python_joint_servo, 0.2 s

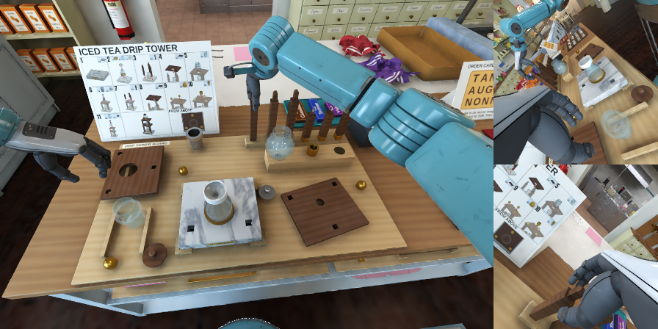R joints 85 11 -67 61 42 -74 46, 689 -81 948, 0 0 -100, 100 1 0, 39, tips 15 20 124, 24 74 125, 6 74 125. L joints 47 57 -24 101 95 -86 -47, 469 303 944, 0 0 -100, -27 96 0, 39, tips 15 -20 124, 24 -74 125, 6 -74 126. Torso joints 270. Base. Camera 159 -7 1319, 63 -6 -78, -10 -100 0
right.servo_j([1.485, 0.195, -1.177, 1.061, 0.733, -1.284, 0.806])
right.gripper.move(0.039)
right.move_thumb(0.015, 0.020, 0.124)
right.move_index(0.024, 0.074, 0.125)
right.move_middle(0.006, 0.074, 0.125)
left.servo_j([0.812, 0.999, -0.410, 1.757, 1.655, -1.508, -0.813])
left.gripper.move(0.039)
left.move_thumb(0.015, -0.020, 0.124)
left.move_index(0.024, -0.074, 0.125)
left.move_middle(0.006, -0.074, 0.126)
torso.move(0.270)
base.move(0.000, 0.000, 0.000)

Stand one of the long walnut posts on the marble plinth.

right.servo_j([1.466, 0.200, -1.180, 1.065, 0.725, -1.265, 0.803])
right.move_index(0.024, 0.073, 0.125)
right.move_middle(0.006, 0.073, 0.125)
left.move_thumb(0.015, -0.019, 0.124)
left.move_index(0.024, -0.073, 0.125)
left.move_middle(0.006, -0.074, 0.125)
